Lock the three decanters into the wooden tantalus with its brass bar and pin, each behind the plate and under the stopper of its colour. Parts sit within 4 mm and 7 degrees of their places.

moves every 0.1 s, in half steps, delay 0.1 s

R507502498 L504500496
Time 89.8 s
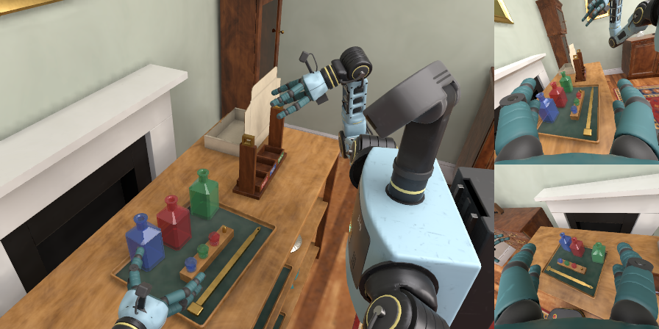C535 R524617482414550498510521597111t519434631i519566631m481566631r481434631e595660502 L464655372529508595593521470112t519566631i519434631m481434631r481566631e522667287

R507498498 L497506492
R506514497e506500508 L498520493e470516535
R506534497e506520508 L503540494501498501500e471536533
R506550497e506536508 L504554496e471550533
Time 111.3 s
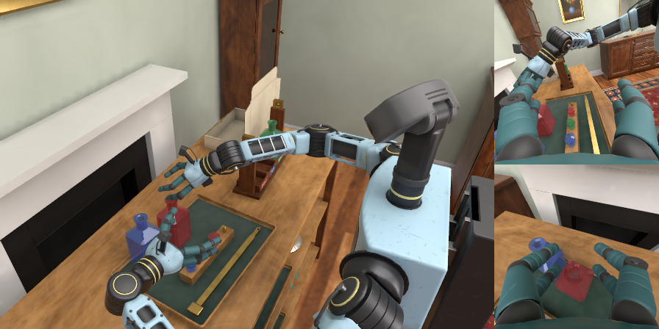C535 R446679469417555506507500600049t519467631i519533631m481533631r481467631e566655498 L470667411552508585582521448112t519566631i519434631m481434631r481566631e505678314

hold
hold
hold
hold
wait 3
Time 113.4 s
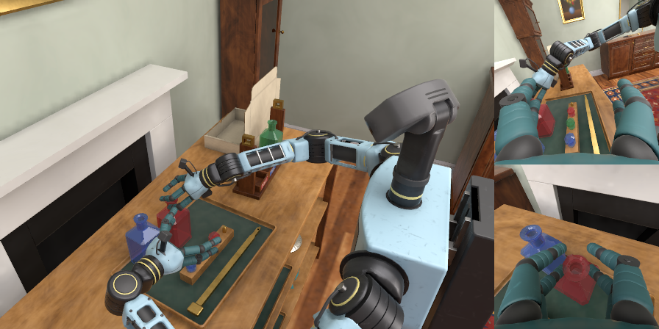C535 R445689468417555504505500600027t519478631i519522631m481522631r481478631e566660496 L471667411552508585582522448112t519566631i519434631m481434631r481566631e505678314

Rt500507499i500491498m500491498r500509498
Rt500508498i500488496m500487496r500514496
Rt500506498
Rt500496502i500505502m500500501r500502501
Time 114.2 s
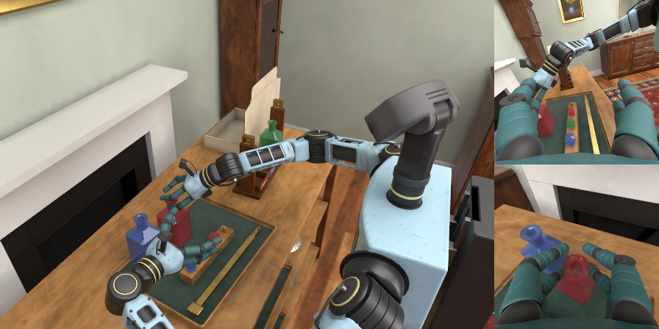C535 R445689468417555504505500600020t519481631i519517631m481521632r481479632e566660496 L471667411552508585582522448112t519566631i519434631m481434631r481566631e505678314

R507466498m500497499
R506452497r500505499
R508446497
R510458495m500495499r500506499
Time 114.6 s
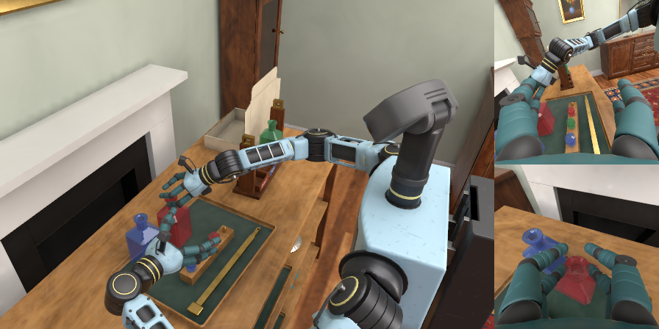C535 R445686469417556504505500600022t519481631i519519631m481522632r481479632e566658497 L470667411552508585583521448112t519566631i519434631m481434631r481566631e505678314

R510474495m500494498
Rm500493498r500507498
hold
R508498497500500500500m500492497
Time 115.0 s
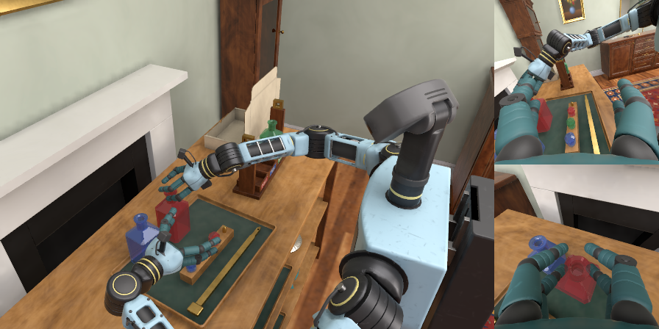C535 R445681469417555504505500600022t519481631i519519631m481522632r481478632e566656497 L470667411552508585583521448112t519566631i519434631m481434631r481566631e505678314

Rm500491497r500508497
hold
Rm500491497r500509497
Rm500490497r500510497
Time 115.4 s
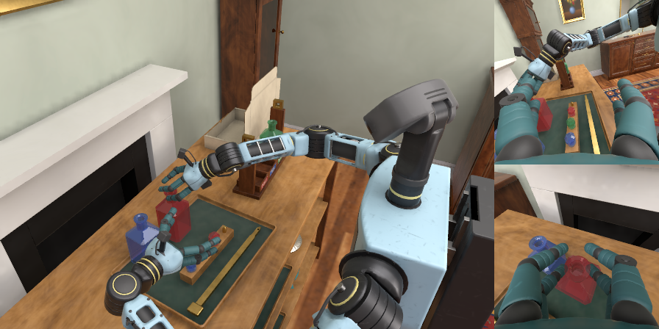C535 R445681469417555504505500600022t519481631i519519631m481522632r481478632e566656497 L470667411552508585583521448112t519566631i519434631m481434631r481566631e505678314

Rm500489497
Rm500489496r500511496
Rm500488496
Rr500512496
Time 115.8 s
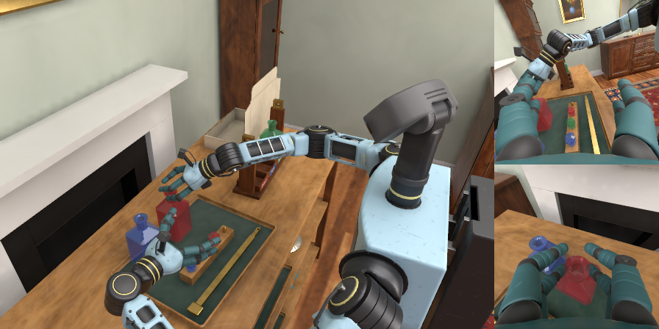C535 R445681469417555504505501600022t519481631i519519631m481522632r481478632e566656497 L470667411552508585583521448112t519566631i519434631m481434631r481566631e505678314

Rm500488496
Rm500487496r500512496
Rr500513496
Rm500486495
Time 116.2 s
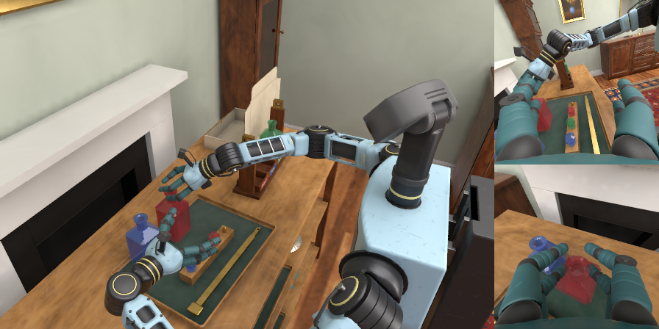C535 R445681469417555504505500600022t519481631i519519631m481522632r481479631e566656497 L470667411552508585583521448112t519566631i519434631m481434631r481566631e505678314

hold
Rm500485495r500514496
L508498497
R508496500m500485495r500515495
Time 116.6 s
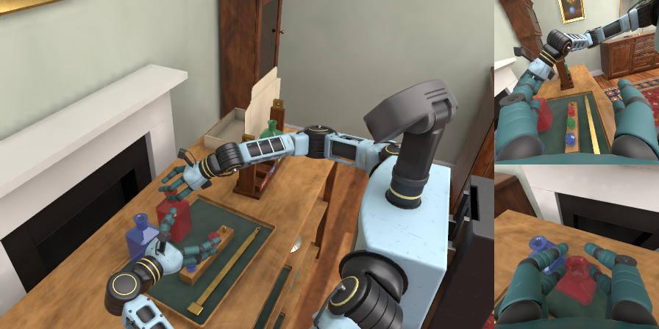C535 R445681469417555504505500600022t519481631i519519631m481521631r481479631e566656497 L470667411552508585583521448112t519566631i519434631m481434631r481566631e505678314

R509492505
R510484515m500484495
R515474528500498500500r500516495
R520462543m500483494
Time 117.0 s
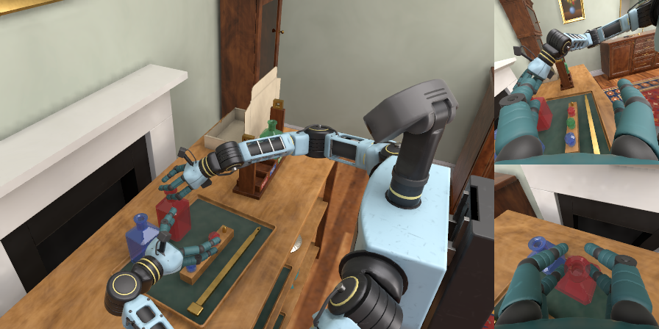C535 R445680470417555504505500600022t519481631i519519631m481521631r481479631e566655498 L470667411552508585583521448112t519566631i519434631m481434631r481566631e505678314

R526452560500496500500
R531444575500494500500r500516494
R538438591500494503500m500483494
R546440603r500516494
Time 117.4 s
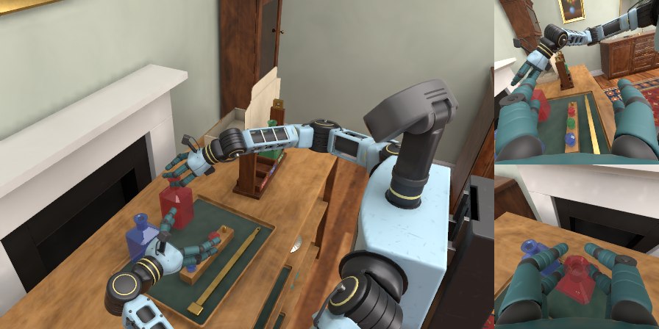C535 R447674479417555503504501600022t519481631i519519631m481520631r481480631e571652502 L470667411552508585583521448112t519566631i519434631m481434631r481566631e505678314

R553444610500496503500
R557452614501496501500
R562462616500496500500m500482493
R564468615500496500500r500516494e519488509
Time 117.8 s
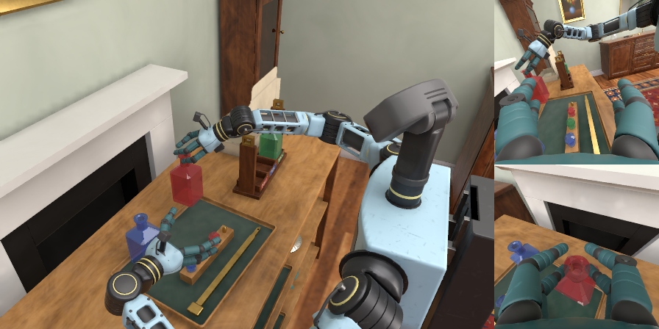C535 R454665498416554502502501600022t519481631i519519631m481520631r481480631e581649508 L470667411552508585583521448112t519566631i519434631m481434631r481566631e505678314

R569474614
R571478614501496501500
R573484612m500482493
R574488611r500517494
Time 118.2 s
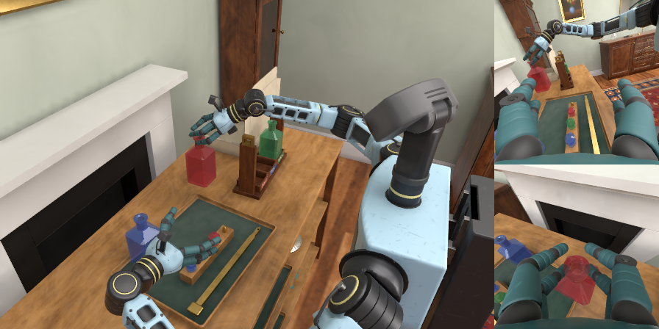C535 R464662518416554501501501600022t519481631i519519631m481520631r481480631e592647512 L470667411552508585583521448112t519566631i519434631m481434631r481566631e505678314

R578490609
R583494605501496501500m500481493
R589498598
R595502583
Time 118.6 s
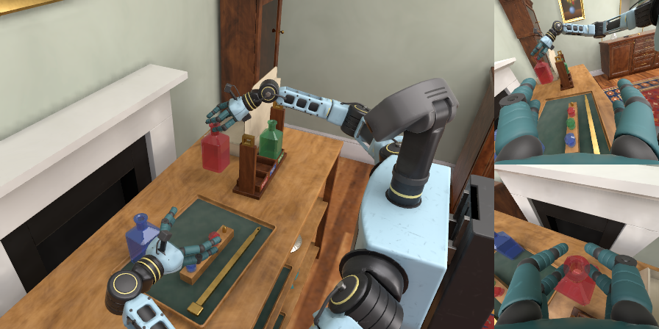C535 R476661538416554500500501600022t519481631i519519631m481520631r481480631e601647513 L470667411552508585583521448112t519566631i519434631m481434631r481566631e505678314

R601510565500496500500
R604518538
R605526508500494500500
R599534483501494499500m500481493r500518494
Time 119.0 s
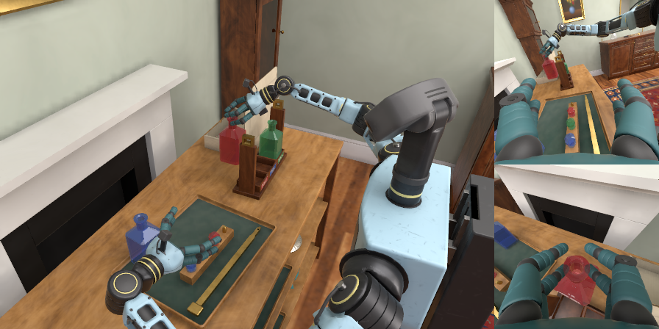C535 R491663551416554499499501600022t519481631i519519631m481520631r481480631e611647514 L471667412552508585583521448112t519566631i519434631m481434631r481566631e505678314

R589540466501492499500
R574542459
R558542459499494499500m500481493
R543536463
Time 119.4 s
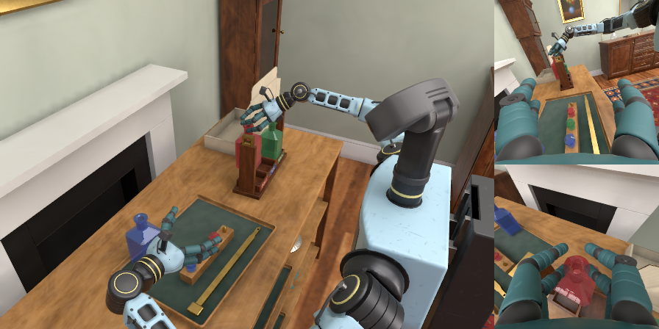C535 R505669547416554496495500600022t519481631i519519631m481520631r481480631e626644512 L471667411552508585582522447112t519566631i519434631m481434631r481566631e505678314

R530526474
R519518482500498500500
hold
hold
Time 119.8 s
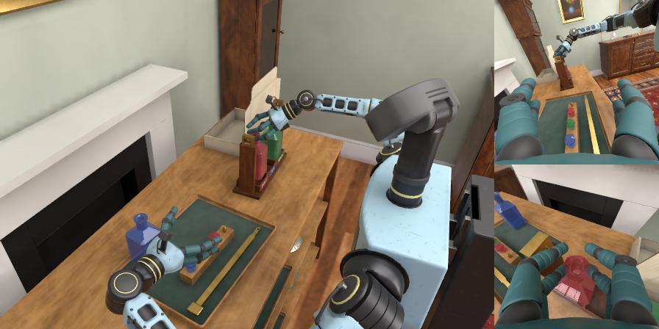C535 R510675543417555495494501600022t519481631i519519631m481519631r481480631e631642510 L471667411552508585582522448112t519566631i519434631m481434631r481566631e505678314

Rr500519493
hold
Rm500480492
hold
R506500497500502500500
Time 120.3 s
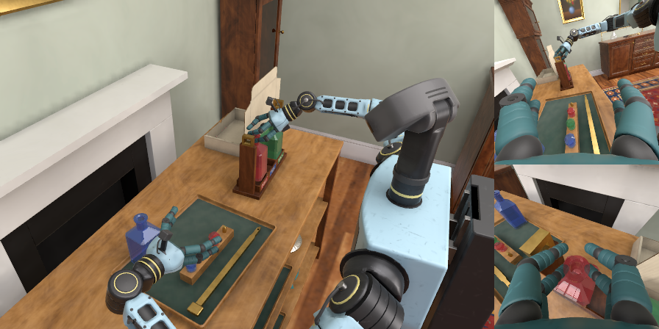C535 R510676543417555494494501600022t519481631i519519631m481519631r481480631e631642510 L471667412552508585582522448112t519566631i519434631m481434631r481566631e505678314

R503504497500504500500
R500506494501506501500
R500508494501506501500
R503508494r500520493
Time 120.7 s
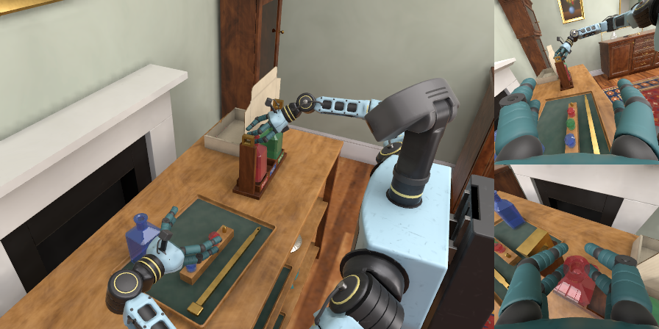C535 R509677543417555496496501600022t519481631i519519631m481519631r481480631e631642510 L471667412552508585582522448112t519566631i519434631m481434631r481566631e505678314

R506510497
R508510497
R508508497r500520492
hold
